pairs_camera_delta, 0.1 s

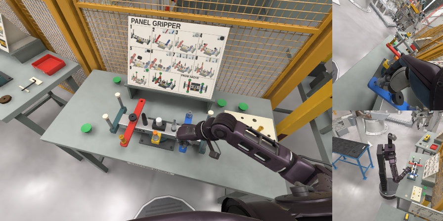R 67 128 604, -3 53 85, -97 -22 11, 9, tips 13 22 104, 18 43 106, 5 43 104, -8 36 47, -18 35 43. Base. Head -8 55. Camera 691, 0 -57 -82

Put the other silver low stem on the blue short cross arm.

position x=-1 y=+1 z=+1 rotation rx=-0.3 ry=+0.2 rz=-0.1 grip=-9 thumb thumb_x=+1 thumb_y=+13 thumb_z=-3 index index_x=-1 index_y=-11 index_z=-5 middle middle_x=+0 middle_y=-2 middle_z=-1 ring ring_x=+0 ring_y=+0 ring_z=+0 little little_x=+1 little_y=-1 little_z=+0 | base forward=+0 left=+0 turn_left=+0.0 | head pan=+0.1 tilt=+0.0
